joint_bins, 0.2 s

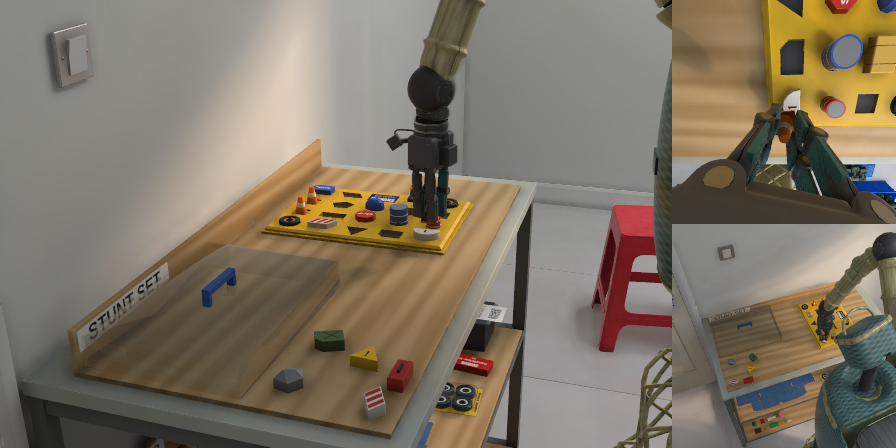R joints 141 9 14 126 -42 -23 67, 585 -154 893, 0 1 -100, -37 -93 -1, 18. Torso joints 629. Camera 295 1398 1512, 27 -88 -38, -96 -28 -3

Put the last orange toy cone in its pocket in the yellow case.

131 143 111 129 119 128 122 23 127
